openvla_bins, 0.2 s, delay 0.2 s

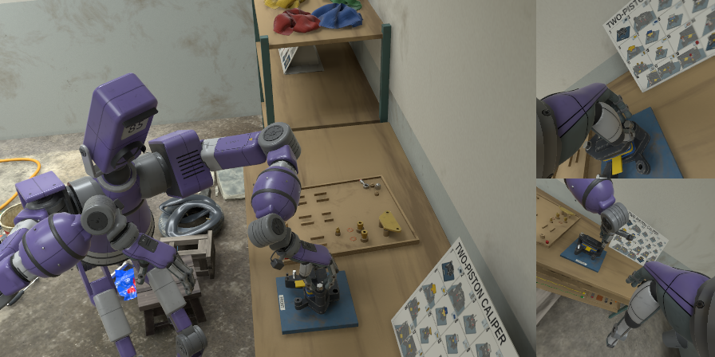R -229 229 1359, 8 83 56, 99 1 -16, 96, tips 15 -12 123, 21 106 124, 4 106 125, -13 107 122. L 129 265 1521, 14 82 56, -97 23 -9, 21, tips 15 -29 124, 24 -65 125, 6 -65 125, -10 -40 66. Base. Camera 2014, -7 -83 -55

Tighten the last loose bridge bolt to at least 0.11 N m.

128 128 128 128 128 128 255 128 128 128 128 128 128 128 128 128 128 128 128 128 128 128 128 125 126 58 128 128 128 128 128 128 128 128 128 128 128 128 128 128 128
